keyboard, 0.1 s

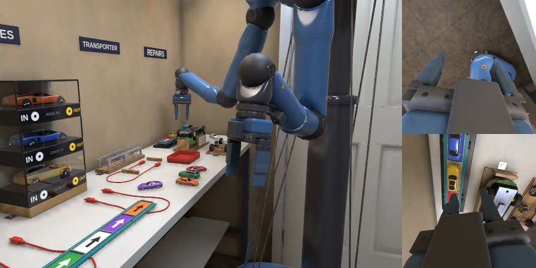R -103 219 1623, -3 100 3, 100 3 -1, 46. L 91 213 636, -12 98 -13, -41 7 91, 94. Base. Camera 356, 0 19 98, 100 1 0

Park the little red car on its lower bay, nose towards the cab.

R> d4 s27 i2 q6 j1
